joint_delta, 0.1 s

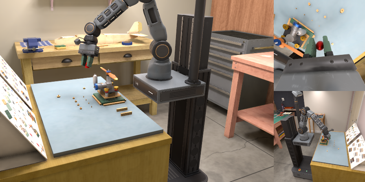R joints 20 12 119 34 43 91, 473 -75 190, 31 29 -91, 70 -72 1, 23. Torso joints 532. Base. Camera 852 1285 550, -42 -84 -34, -90 44 2

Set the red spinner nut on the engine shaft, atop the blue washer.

R456426572502499514477 B500500500
